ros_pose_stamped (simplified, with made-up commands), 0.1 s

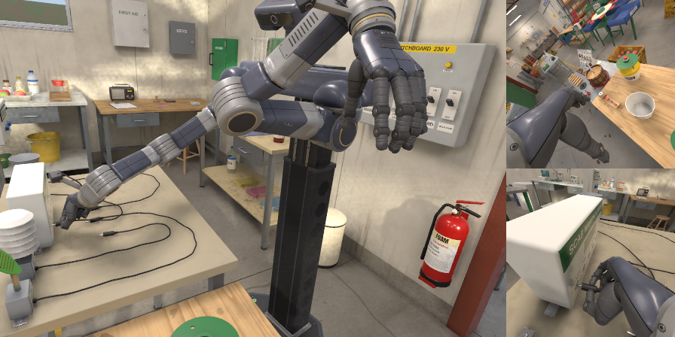R 653 -265 40, 50 -10 -86, -20 -98 0, 1, tips 17 34 106, 19 57 107, 6 45 63, -10 43 56, -22 42 51. L 358 450 459, 4 1 -100, -52 -85 -3, 96, tips 15 12 123, 21 -106 124, 4 -106 125, -13 -107 122, -28 -104 102. Base. Camera 760 668 555, -62 -69 -36, -76 65 7
right_pose: {position: {x: 0.6528, y: -0.2647, z: 0.0398}, orientation: {x: 0.960, y: -0.098, z: 0.263, w: 0.026}}
right_gripper: {position: 0.0015}
right_thumb: {thumb_x: 0.0166, thumb_y: 0.0343, thumb_z: 0.1059}
right_index: {index_x: 0.0188, index_y: 0.0568, index_z: 0.1075}
right_middle: {middle_x: 0.0063, middle_y: 0.0446, middle_z: 0.0628}
right_ring: {ring_x: -0.0097, ring_y: 0.0430, ring_z: 0.0557}
right_little: {little_x: -0.0220, little_y: 0.0421, little_z: 0.0508}
left_pose: {position: {x: 0.3584, y: 0.4495, z: 0.4594}, orientation: {x: -0.962, y: 0.273, z: -0.017, w: 0.010}}
left_gripper: {position: 0.0960}
left_thumb: {thumb_x: 0.0150, thumb_y: 0.0120, thumb_z: 0.1231}
left_index: {index_x: 0.0211, index_y: -0.1056, index_z: 0.1242}
left_middle: {middle_x: 0.0040, middle_y: -0.1062, middle_z: 0.1253}
left_ring: {ring_x: -0.0125, ring_y: -0.1069, ring_z: 0.1215}
left_little: {little_x: -0.0281, little_y: -0.1044, little_z: 0.1022}
base: {forward: 0.0000, left: 0.0000, turn_left: 0.000}

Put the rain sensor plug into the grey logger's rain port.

right_pose: {position: {x: 0.6602, y: -0.2650, z: 0.0402}, orientation: {x: 0.960, y: -0.098, z: 0.263, w: 0.027}}
right_gripper: {position: 0.0000}
right_thumb: {thumb_x: 0.0206, thumb_y: 0.0573, thumb_z: 0.0909}
right_index: {index_x: 0.0238, index_y: 0.0358, index_z: 0.0915}
right_middle: {middle_x: 0.0063, middle_y: 0.0446, middle_z: 0.0638}
right_ring: {ring_x: -0.0098, ring_y: 0.0426, ring_z: 0.0559}
right_little: {little_x: -0.0210, little_y: 0.0411, little_z: 0.0518}
left_pose: {position: {x: 0.3588, y: 0.4494, z: 0.4593}, orientation: {x: -0.962, y: 0.273, z: -0.018, w: 0.010}}
